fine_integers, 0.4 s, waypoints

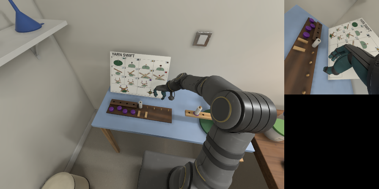R 487 141 118, 0 0 -100, 50 87 0, 32, tips 13 17 104, 18 62 105, 4 62 105. Base. Camera 16 172 682, 64 11 -76, 17 -99 0
48712,14076,11787,-8118,-30332,39,3170,1254,1725,10444,1823,6154,10518,356,6157,10489,0,0,0

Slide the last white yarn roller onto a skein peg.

46102,25651,8737,-5609,-30866,-15,3193,1276,1735,10447,1820,6161,10515,360,6197,10486,18,-3,1
